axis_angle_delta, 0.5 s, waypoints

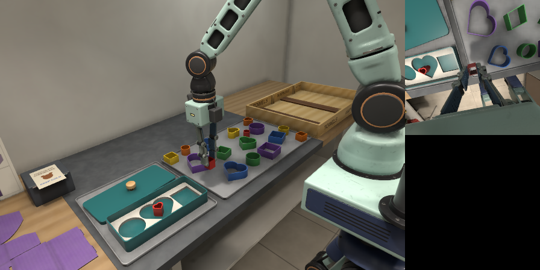R 403 157 115, -1 -2 -100, 1 -100 2, 23. Base. Camera -110 632 535, 67 -60 -44, -68 -73 -6

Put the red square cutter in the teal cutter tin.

position: 1.1 9.4 -2.1; rotation: 0.40 -0.08 -0.91 1.8; gripper: 1.3
